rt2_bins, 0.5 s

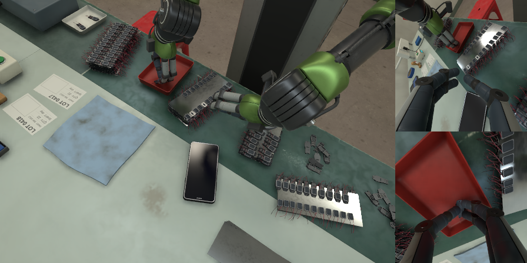R 194 -216 26, 10 2 -99, 40 92 6, 1, tips 0 -10 144, 12 8 147, -12 8 146. L 255 8 121, -11 -79 -60, -47 57 -67, 7, tips 0 13 146, 12 -11 146, -12 -12 146. Camera 637 151 621, -49 -25 -84, -56 82 9

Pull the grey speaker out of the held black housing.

0 139 144 146 128 128 113 255 128 128 128 128 128 128 128 128 128 128 128 128 128 128 128 240 128 128 128 128 128 128 128 128 128
